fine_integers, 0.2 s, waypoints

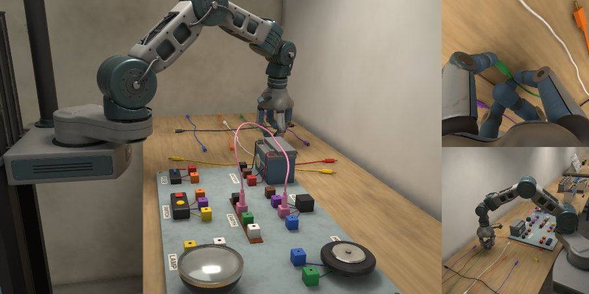R 612 106 891, -1 10 -100, -4 99 10, 9, tips 0 -51 161, 10 0 157, 0 -23 109, -10 0 158. Base. Camera 250 -1026 1247, 16 93 -32, 99 -17 1
61168,10560,89079,628,-31310,-1541,926,0,-5126,16067,995,0,15720,0,-2300,10927,-1003,0,15755,0,0,0

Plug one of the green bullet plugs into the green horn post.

61170,10564,91370,630,-31296,-1565,942,0,-5126,15767,699,0,15540,0,-2320,10984,-780,0,15571,-1,0,-4
